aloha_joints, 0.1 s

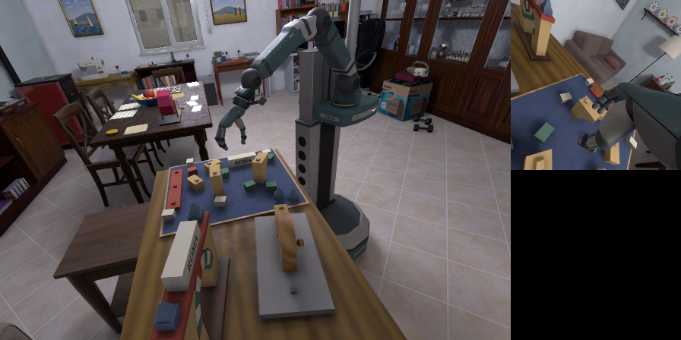R joints 91 33 88 22 10, 64 -656 191, 10 -1 -99, -16 -99 0, 56, tips 15 11 124, 21 83 125, 4 82 125. Torso joints 636. Base. Camera 802 -1055 589, -71 46 -53, 59 80 -9
[1.595, 0.571, 1.532, 0.388, 0.171, 0.59, 0.015, 0.011, 0.124, 0.021, 0.083, 0.125, 0.004, 0.082, 0.125, 0.636, 0.000, 0.000, 0.000]

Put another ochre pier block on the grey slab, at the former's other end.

[1.595, 0.572, 1.531, 0.388, 0.172, 0.59, 0.015, 0.011, 0.124, 0.021, 0.083, 0.125, 0.004, 0.082, 0.125, 0.636, -0.061, -0.002, 0.063]
